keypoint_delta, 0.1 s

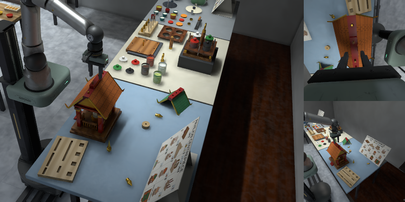R -181 949 1234, 0 100 0, -96 0 29, 38. Base. Camera 2149, 6 66 75, 100 -10 0

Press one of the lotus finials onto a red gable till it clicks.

R500479500500500500500500500 B500500500
